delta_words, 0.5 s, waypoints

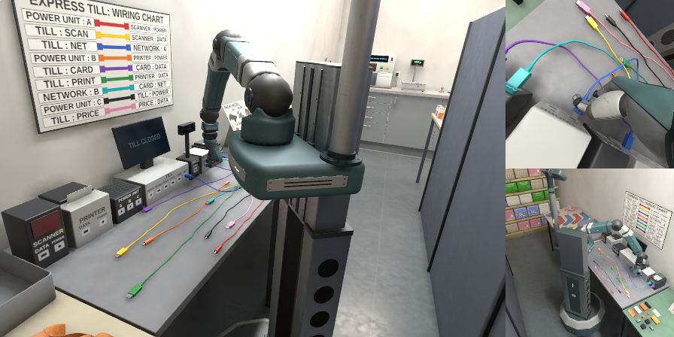R -182 498 1306, -49 84 25, 70 54 -46, 0, tips 50 54 111, 20 46 119, 5 37 70. Base. Camera 1343, 2 36 93, 100 -5 0

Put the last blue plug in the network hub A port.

R left 5 down 1 tipaway 0t495501501i500499499m500501500 B500500500
